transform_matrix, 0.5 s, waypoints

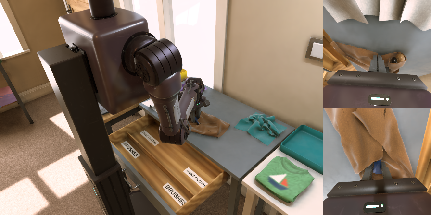R 428 10 819, 1 0 -100, -100 0 -1, 26. L 405 72 818, 1 -53 -85, 100 0 2, 2. Base. Camera -241 -683 1613, 45 67 -59, 78 -61 -10
right matrix: -0.001 -1.000 0.008 0.428 -1.000 0.001 -0.004 0.010 0.004 -0.008 -1.000 0.819; gripper: 0.026
left matrix: 0.014 1.000 0.015 0.405 0.846 -0.004 -0.533 0.072 -0.533 0.020 -0.846 0.818; gripper: 0.002
base: 0.000 0.000 0.000

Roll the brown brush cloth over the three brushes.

right matrix: -0.001 -1.000 0.008 0.428 -1.000 0.001 -0.005 0.010 0.004 -0.008 -1.000 0.820; gripper: 0.023
left matrix: 0.015 1.000 0.015 0.407 0.847 -0.005 -0.532 0.080 -0.532 0.020 -0.847 0.819; gripper: 0.003
